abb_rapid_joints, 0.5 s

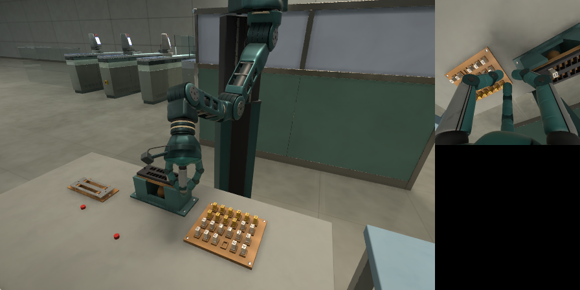R joints 51 42 73 22 -83 146, 460 -416 127, -3 -2 -100, -97 24 2, 19, tips 0 -17 153, 15 9 153, -16 9 153. Torso joints 723. Base. Camera 938 -493 486, -85 30 -43, 33 94 2
MoveAbsJ [51.1,42.1,73.5,21.5,-82.9,145.8], vmax, fine, tool0;
g_MoveTo 18.8;
Set_thumb [0.0,-17.4,152.5];
Set_index [15.4,8.9,152.9];
Set_middle [-15.6,9.0,152.9];
Set_torso [722.9];
Set_base [0.0,0.0,0.0];

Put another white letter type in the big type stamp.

MoveAbsJ [43.5,46.1,55.2,17.0,-67.0,147.4], vmax, fine, tool0;
g_MoveTo 19.3;
Set_thumb [0.0,-17.5,152.5];
Set_index [15.4,9.2,152.9];
Set_middle [-15.9,9.5,152.9];
Set_base [0.2,0.0,0.0];
